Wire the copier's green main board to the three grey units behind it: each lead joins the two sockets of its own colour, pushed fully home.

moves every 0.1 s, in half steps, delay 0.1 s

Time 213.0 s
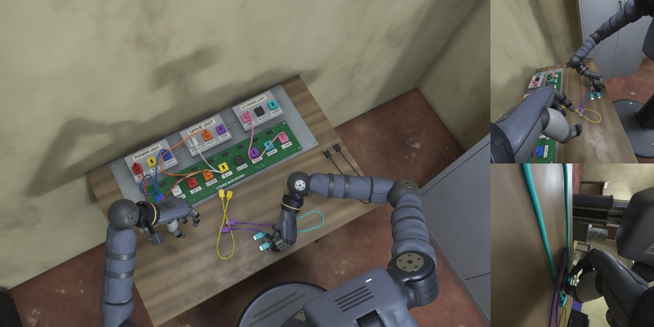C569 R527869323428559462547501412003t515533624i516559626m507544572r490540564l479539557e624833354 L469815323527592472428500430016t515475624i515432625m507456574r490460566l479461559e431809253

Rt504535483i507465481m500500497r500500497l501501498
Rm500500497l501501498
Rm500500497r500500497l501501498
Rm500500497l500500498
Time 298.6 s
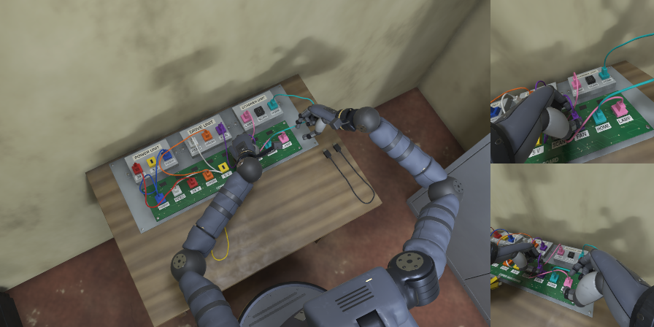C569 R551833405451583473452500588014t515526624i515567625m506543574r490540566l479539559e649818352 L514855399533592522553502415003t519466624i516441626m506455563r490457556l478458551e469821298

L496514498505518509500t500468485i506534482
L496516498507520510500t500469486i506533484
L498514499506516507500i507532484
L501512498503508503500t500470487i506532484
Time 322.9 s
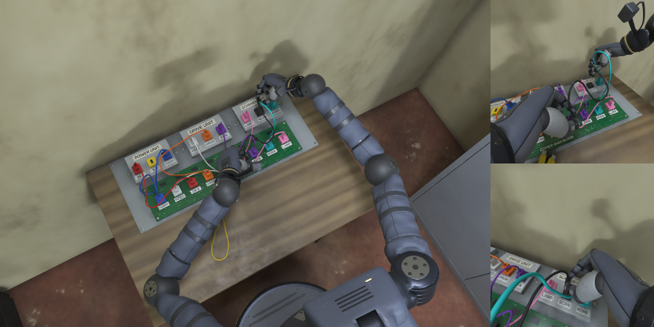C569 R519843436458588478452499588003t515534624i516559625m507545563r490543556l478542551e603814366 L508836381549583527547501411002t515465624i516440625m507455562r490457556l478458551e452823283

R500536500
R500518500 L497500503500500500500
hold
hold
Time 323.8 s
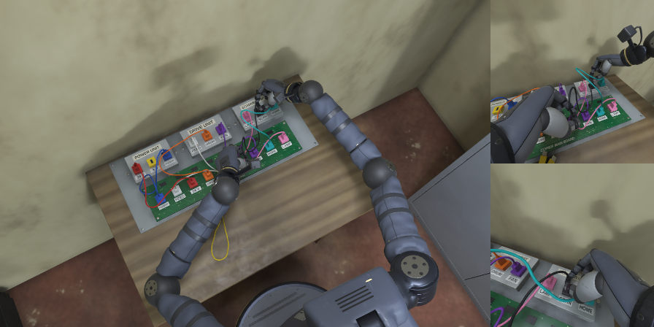C569 R519850436458588479453499588003t515534624i516559625m507545563r490543556l478542551e603817365 L507836382549583527548501412002t515465624i516440625m507455562r490457556l478458551e453823283

R505516498500506500500
R504514500500504500500
R502512501
R502514501 L500500500
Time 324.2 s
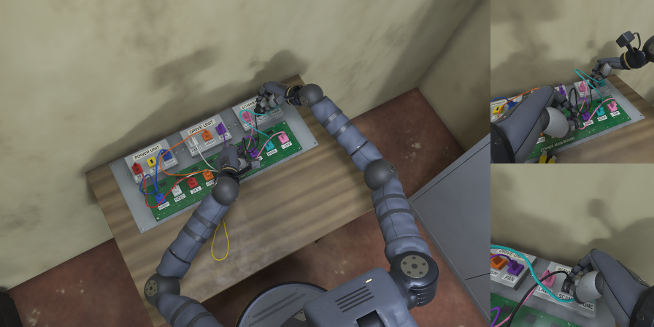C569 R520853436458588480456499590003t515534624i516559625m507545563r490543555l478542551e604819364 L507836382549583527548501412002t515465624i516440625m507455562r490457556l478458551e453823283

R502514501
R502516501
R502518501498500499500
hold
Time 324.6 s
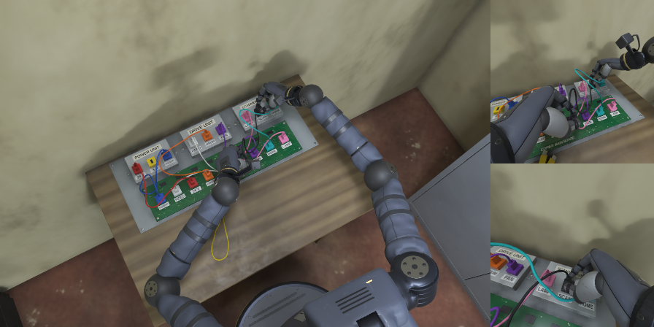C569 R520853436457588480456499590003t515534624i516559625m507545563r490543555l478542550e604819364 L507836382549583527548501412002t515465624i516440625m507455562r490457556l478458551e453823283

hold
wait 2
R500508500
R500502500
R498496499
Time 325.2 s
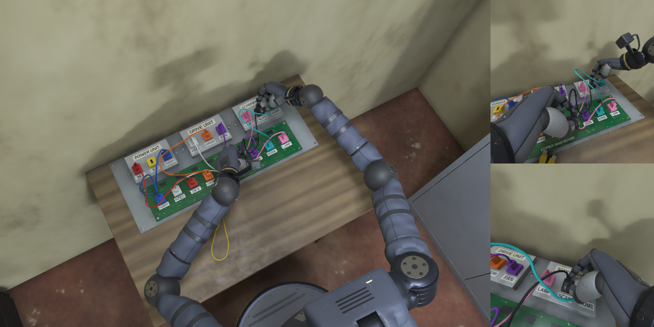C569 R520853436458588480456499590003t515534624i516559625m507545563r490543555l478542550e604819364 L507836382549583527548501412002t515465624i516440625m507455562r490457556l478458551e453823283

R498490499
R500490500
R500494500
hold
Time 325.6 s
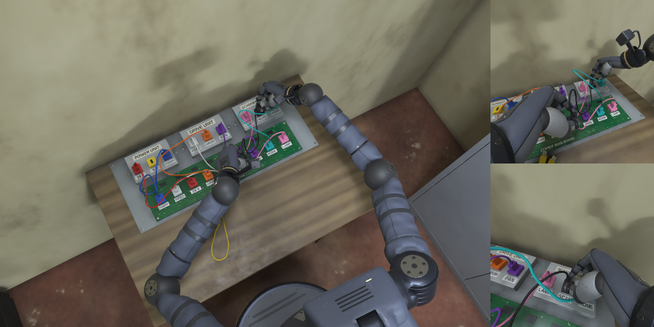C569 R520852436458588480456500590003t515534624i516559625m507545563r490543556l478542551e604819364 L507836382549583527548501412002t515465624i516440625m507455562r490457556l478458551e453823283

hold
hold
hold
hold
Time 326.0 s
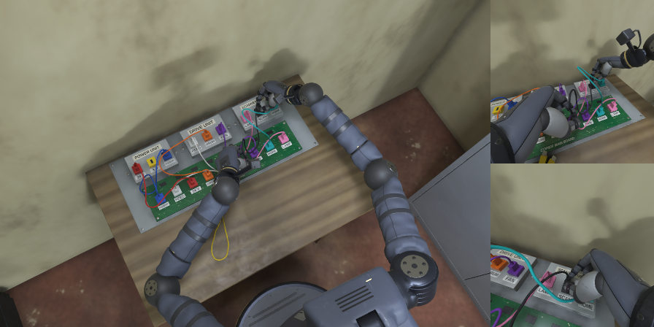C569 R520852436458588480456500590003t515534624i516559625m507545563r490543556l478542551e604819364 L507836382549583527548501412002t515465624i516440625m507455562r490457556l478458551e453823283

R500504500502498501500
R499508502505496502500
R500510500505496502500
R501510498504496502500
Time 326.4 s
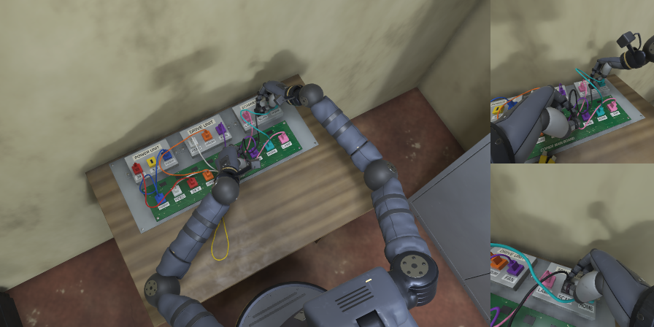C569 R520853436457588481454497589003t515534624i516559625m507545563r490543556l478542551e604819364 L507836382549583527548501412002t515465624i516440625m507455562r490457556l478458551e453823283

R503510499
R502512501
R502514501
R502514501
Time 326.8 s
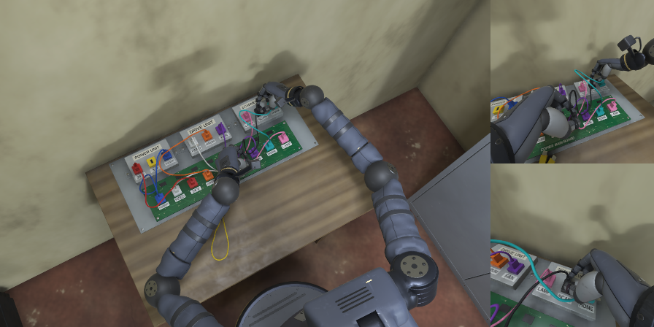C569 R520853436457588482453495588003t515534624i516559625m507545563r490543555l478542551e604820364 L507836382549583527548501412002t515465624i516440625m507455562r490457556l478458551e453823283

R502514501
hold
hold
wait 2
R504512502504500491500
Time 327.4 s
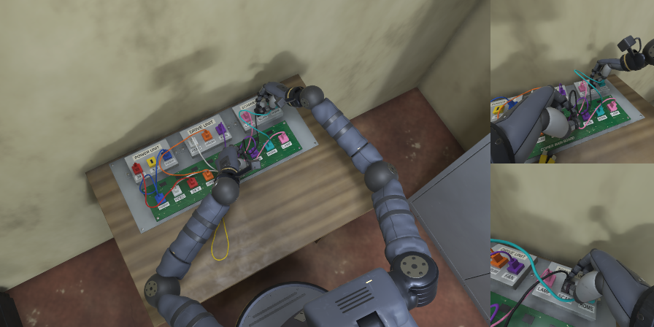C569 R520854436457588482453495588003t515534624i516559625m507545563r490543555l478542550e604821364 L507836382549583527548501412002t515465624i516440625m507455562r490457556l478458551e453823283

R505512502508500482500
R505510502510500478500
R504510502510500478500
R504510502505502485500
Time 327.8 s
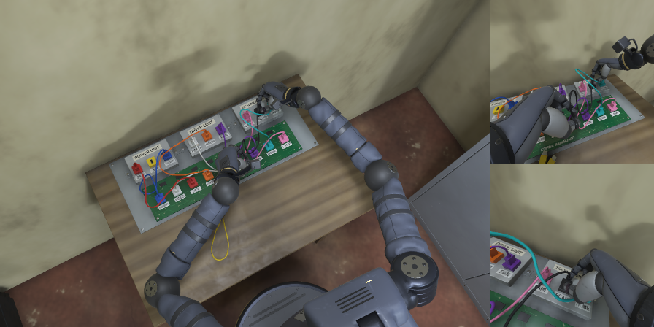C569 R520854437466593487453494588003t516534624i516559625m507545563r490543556l478542551e604819364 L507836382549583527548501412002t515465624i516440625m507455562r490457556l478458551e453823283

Lt507467484i507534482
R502512501
R499512497
Lt503466483
